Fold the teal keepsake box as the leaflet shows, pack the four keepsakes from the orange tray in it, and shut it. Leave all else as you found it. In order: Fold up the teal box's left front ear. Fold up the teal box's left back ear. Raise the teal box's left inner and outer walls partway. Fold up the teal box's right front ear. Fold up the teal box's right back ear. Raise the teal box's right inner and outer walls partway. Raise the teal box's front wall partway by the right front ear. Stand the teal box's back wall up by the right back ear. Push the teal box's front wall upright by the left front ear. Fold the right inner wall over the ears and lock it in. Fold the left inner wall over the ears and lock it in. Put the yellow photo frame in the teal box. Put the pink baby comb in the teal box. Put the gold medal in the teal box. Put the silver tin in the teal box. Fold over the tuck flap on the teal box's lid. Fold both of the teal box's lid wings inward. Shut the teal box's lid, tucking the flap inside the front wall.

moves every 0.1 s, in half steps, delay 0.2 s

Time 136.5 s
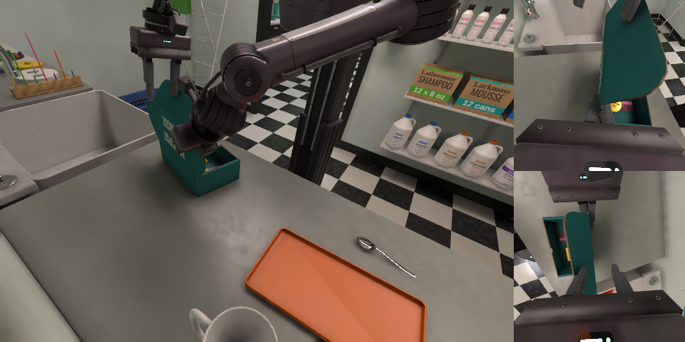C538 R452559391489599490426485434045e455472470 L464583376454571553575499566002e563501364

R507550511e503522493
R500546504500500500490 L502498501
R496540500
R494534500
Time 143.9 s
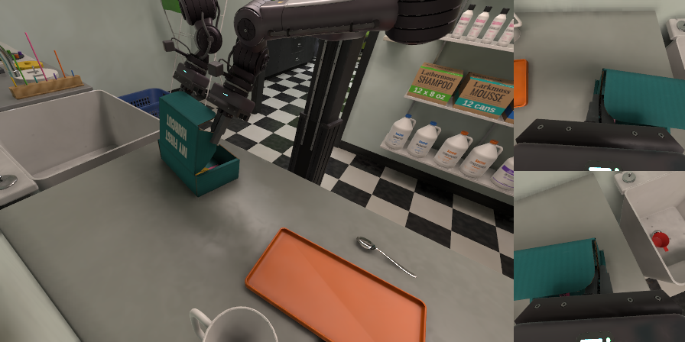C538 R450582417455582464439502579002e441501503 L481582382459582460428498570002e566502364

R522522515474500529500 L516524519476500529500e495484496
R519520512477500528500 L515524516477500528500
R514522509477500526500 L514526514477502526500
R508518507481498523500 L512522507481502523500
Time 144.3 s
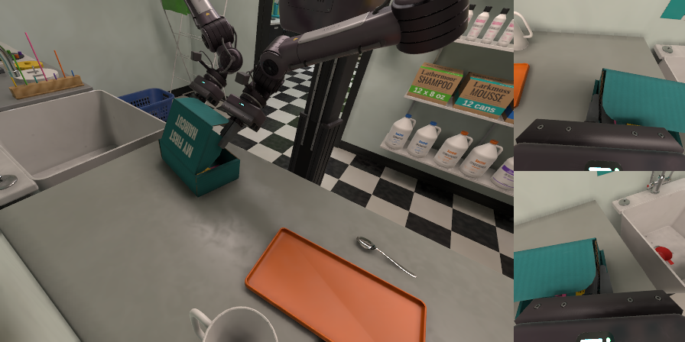C538 R454587420439562451440504580002e441500501 L484587385444562445427495569002e565501364

R502508505489498513500 L506512502489502513500
L502504501
hold
hold
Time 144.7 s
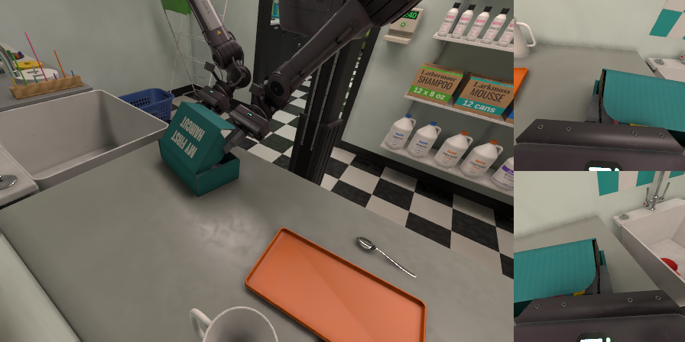C538 R455590421433550445439505579002e444495488 L486590386437550440429494570002e552495368

R501500503500500500520
hold
R502498501
hold
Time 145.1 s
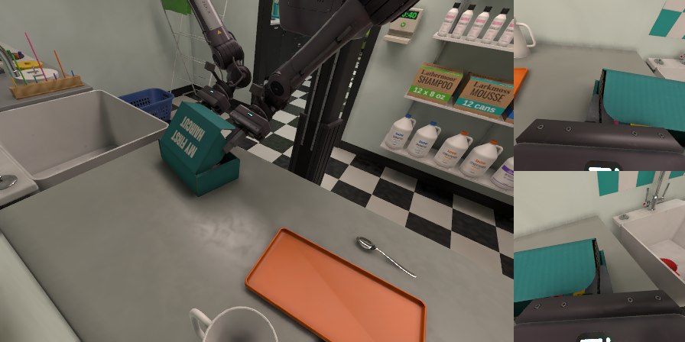C538 R455590421433550445438504579002e444495488 L486590386437550440429494570002e551495368

hold
L502500501500500500500
R507498505501500498500
R525486524509492486500
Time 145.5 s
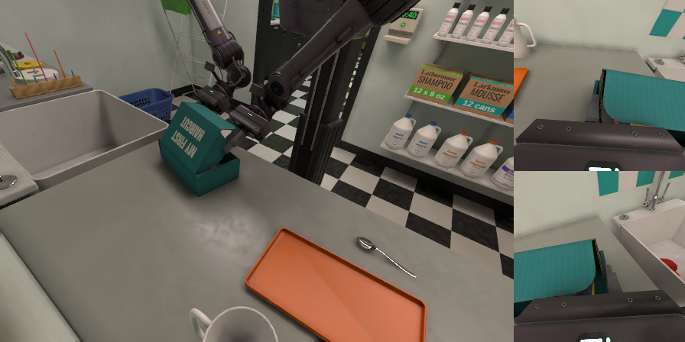C538 R455590421433550445439505579022e444495488 L486590386437550440429494570002e551495368

R539474545520482476530
R515478555522476483500e475440572
R480490559519474494500e481436568
R470482544523466502500e488440583
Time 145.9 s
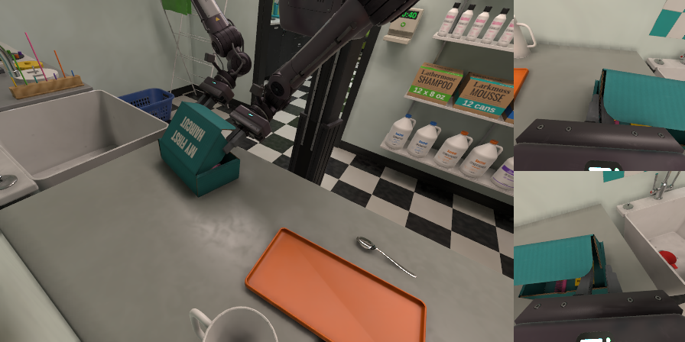C538 R459586429446564445431503572022e440487500 L486590386437550440429495570002e551495369

R479468526529458502500e493462604
R488458508532454501500e500476603
R496454499532454501500e503490576
R502452488533454504500e505494538
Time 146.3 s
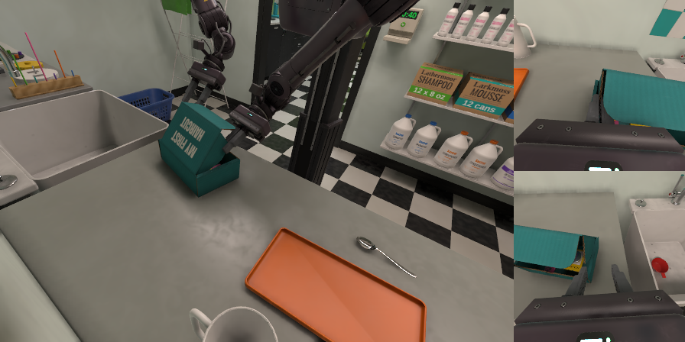C538 R454580436462575445412490547052e438478520 L486590386437550440429495570002e551495369

R508456479533454504500e501492498
R514466469533454502500e499480459
R521478461533454502500
R527486457533454504500
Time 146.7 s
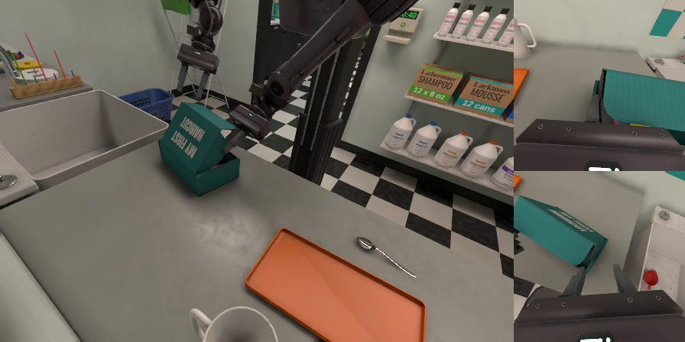C538 R455571432479587455402481509052e438475522 L486590386438550440429495570002e551495369

R529492458531454503500
R529494458532454501500
R529496458532454501500e526474397
R529494458531454503500
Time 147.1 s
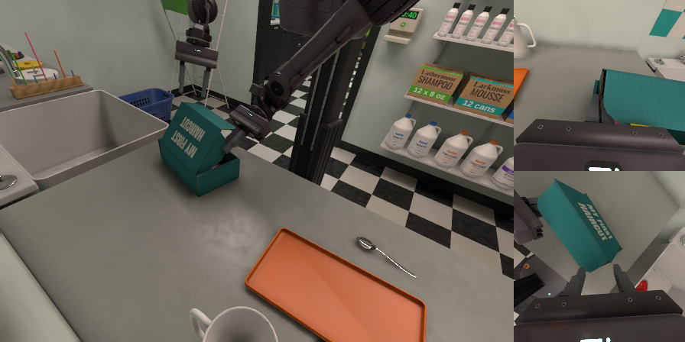C538 R461569422491596472406482470052e440469503 L486590386437550440429495570002e551495369

R529494458531456503500
R534494451525464501500
R536496445518474503500
R524510464
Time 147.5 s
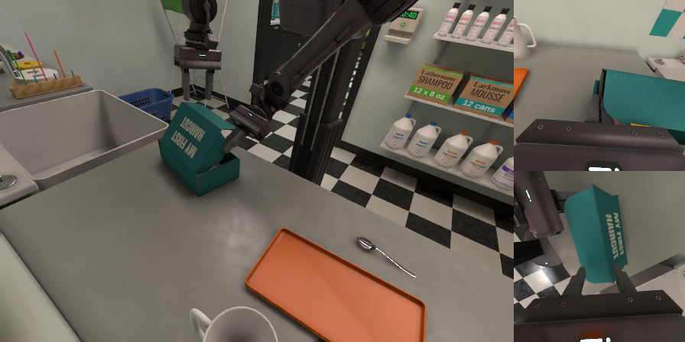C538 R467568412495600492422491438052e449465481 L486590386437550440429495570002e551495369

R507526488502498501500
R496532500
R494530504 L499500504500500500520
R497518503
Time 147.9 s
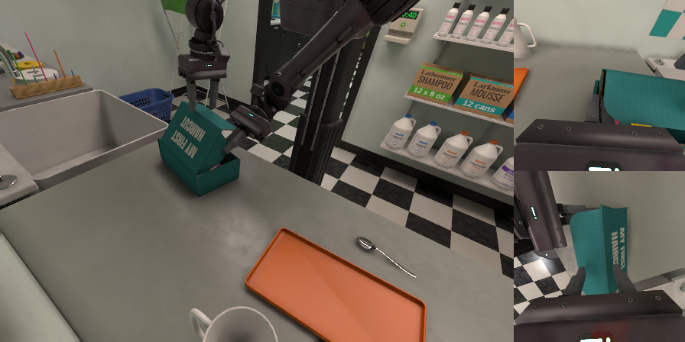C538 R470573407495600496426493433052e454469472 L486590386437550440429494570002e551495369

hold
hold
hold
hold
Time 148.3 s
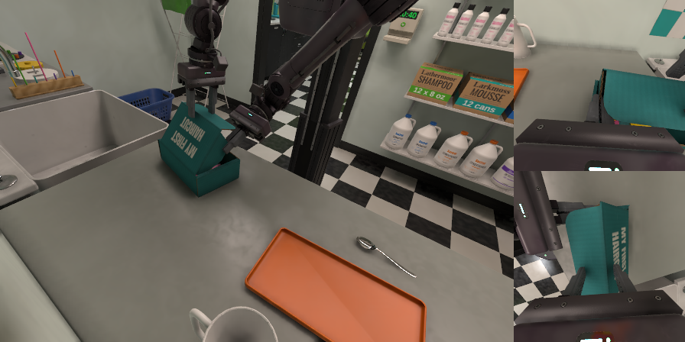C538 R469575407494600496426493434052e454470472 L486590386437550440429495570009e551495369

hold
hold
L504496506503502499500
L526484523511510487500
L550476532520518476478e584474455
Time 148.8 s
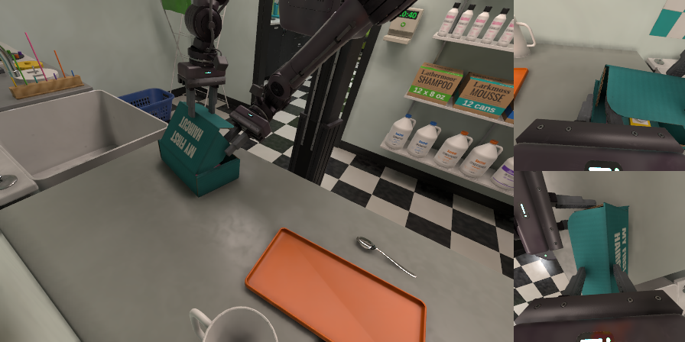C538 R469575407495600496426493434052e454470472 L486590386437550441429494570022e551494369

Re504496495 L559486501520526471500e602458455
L551508468514530469500e597458464
L515538478511530472500e560498482
L483560504510526474500e520542497
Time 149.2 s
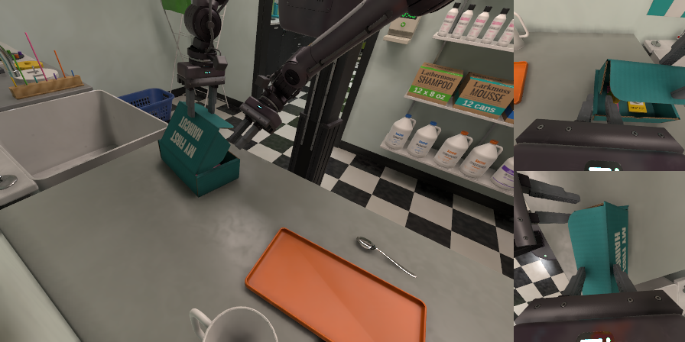C538 R469575407495600496425493434052e454469472 L496587388440568458440497580022e570486360

L478552513504516484500e500550504
L488534510500506494500e503540503
L498516506e506524502
Le500506500
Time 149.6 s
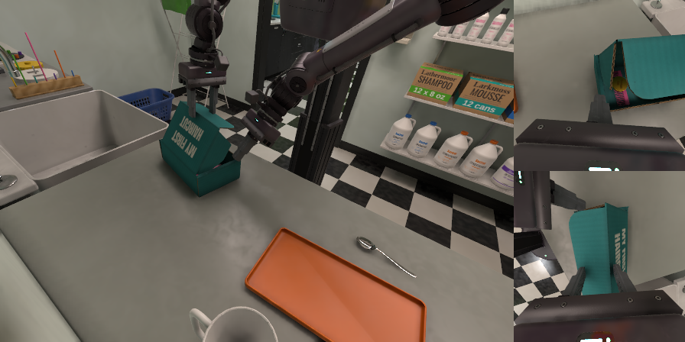C538 R469575406495600496426493434052e454469472 L494598387446579471453501588000e574495360

hold
hold
R504526506497500501500
R509548510493500506500
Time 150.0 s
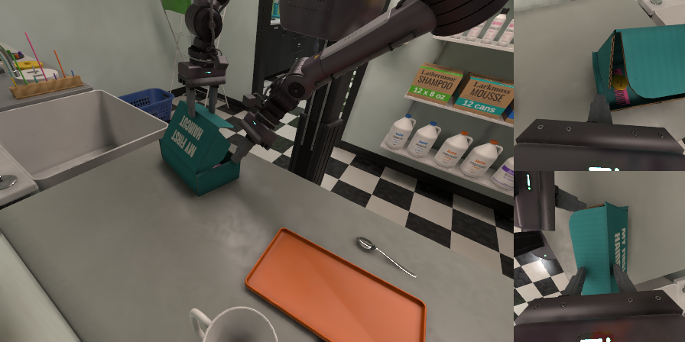C538 R469575407494600496425493434052e454469472 L493599387445578471453500588000e574495360

R505550508492500510500
R497542501489500511500
R494536500492500510500
R494532500493502508500
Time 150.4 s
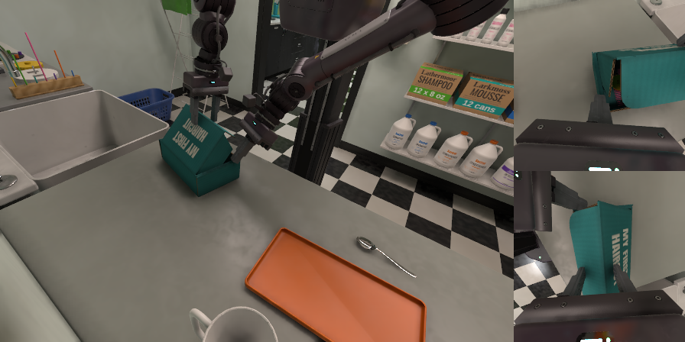C538 R471583408489599491426486434052e454474471 L493599387445578470453500588000e574495360

R499528502490500509500
R503526503488500515500
R504524506485500516500e507514488
R507522509486500514500
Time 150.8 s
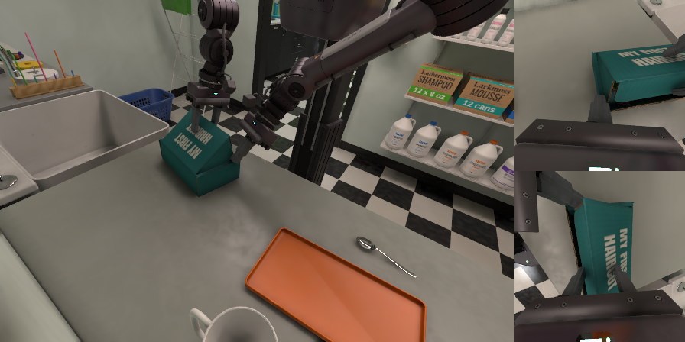C538 R470590407482597484428475436052e454478470 L493599387445578471453500588000e574495360

R509518510492500510500
R509516510499500502500e498524499
R511512511511500487500e489530513
R511508511523500472500e491522512
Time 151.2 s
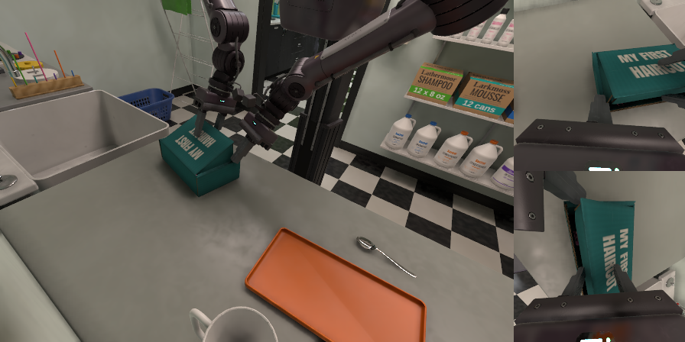C538 R471594408472593476431463438053e454481469 L493599387445578471453500588000e574495360

R510510512527500468500e499514502
R510514512527500468500
R513516511524500471500
R511516511519500477500
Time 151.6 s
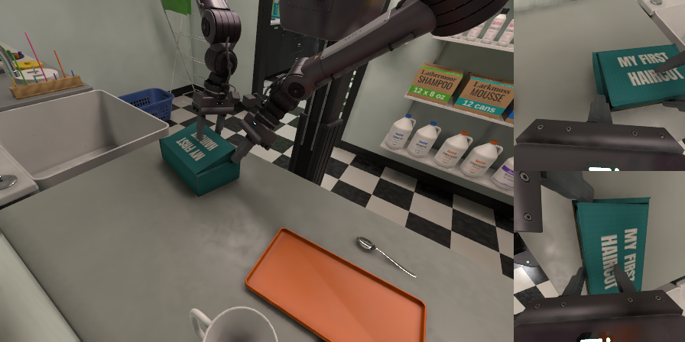C538 R473597410490599492426487434052e454485470 L493599387445578471453500588000e574495360

R507514509511500487500
R504510506
R502506505
hold
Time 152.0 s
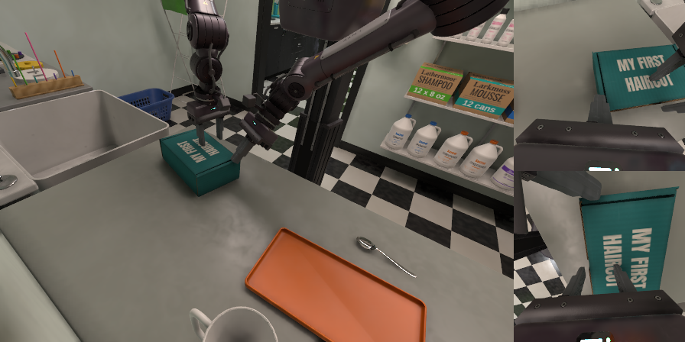C538 R475600411504600503425505434052e455488468 L493599387445578471453500588000e574495360

hold
hold
R502486505 L503490503e513508499
R502468507501500498508 L505472504500500500540e529506496
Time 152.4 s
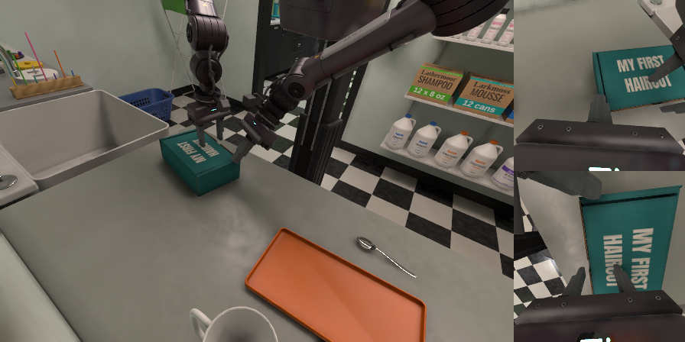C538 R475600411503600503425505434052e455488468 L493599387445578471453500588000e574495360

R503440516500500500500 L512446509500500500540
R505424532 L521428517500500500540
R493432557e469450548 L536428522500500500540
R480448580 L548438527500500500540
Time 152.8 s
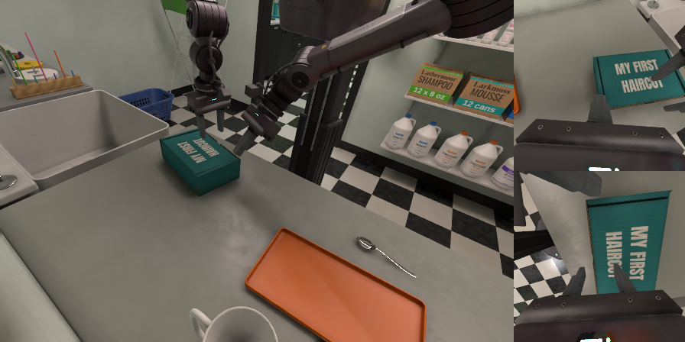C538 R475589415504600504425505434060e451481473 L496589389445579471453500588000e582494359

R473462588 L555446529498498499540
R470468589 L555454529498498499531
R469468587 L534474517
R473470582e483474579 L511492506500500500500
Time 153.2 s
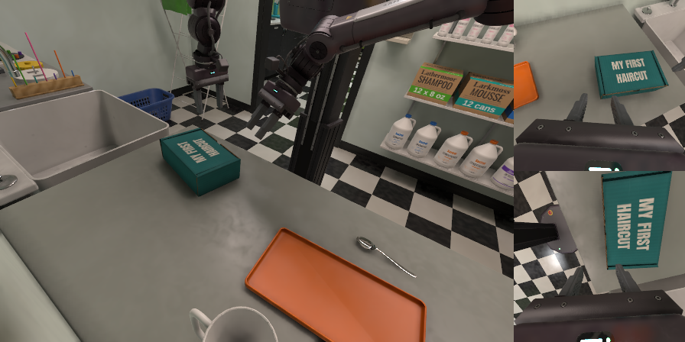C538 R470579433504600503425505434060e443473491 L508576395446579471453500588058e593490358

R485482552 Le490494498
hold
R500498500
hold
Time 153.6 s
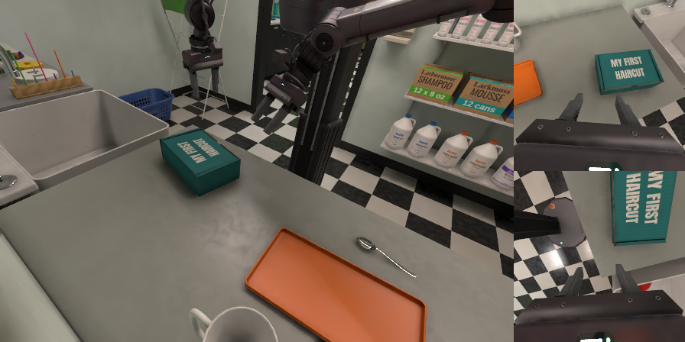C538 R466575444504600503425505434060e440469502 L509575395446579471453500588060e593489358

L504500501
hold
hold
R499500504
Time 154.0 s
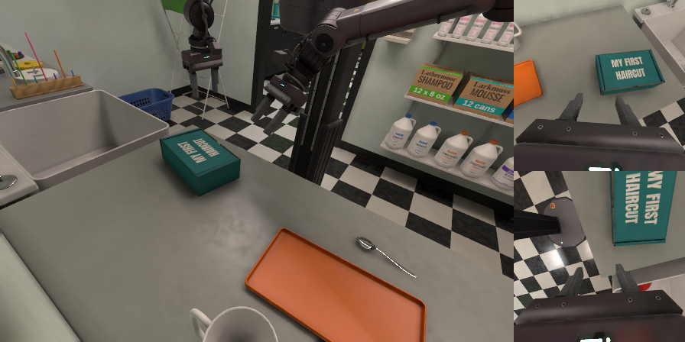C538 R466575444504600504425505434060e440469502 L509575395446579471453500588060e594489358

hold
hold
hold
hold
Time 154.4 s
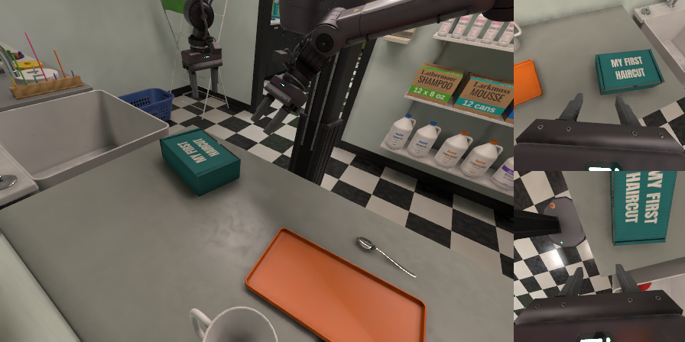C538 R466575444504600504425505434060e440469502 L509575395446579471453500588060e594489358

hold
hold
hold
hold
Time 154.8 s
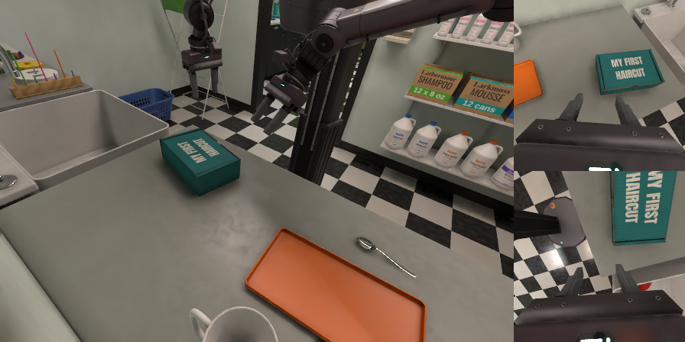C538 R466575444504600504425505434060e440469502 L509575395446579471453500588060e594489358

hold
hold
hold
hold
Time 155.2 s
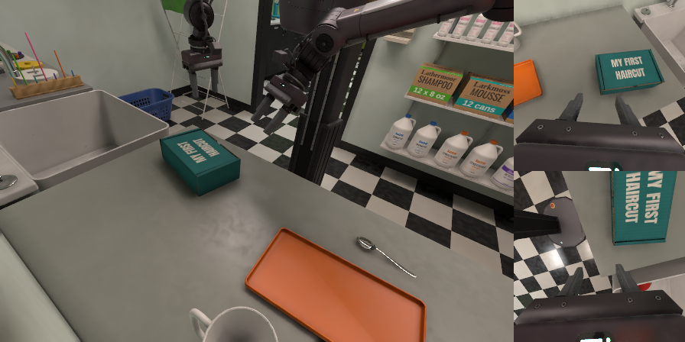C538 R466575444504600504425505434060e440469502 L509575395446579471453500588060e593489358

done
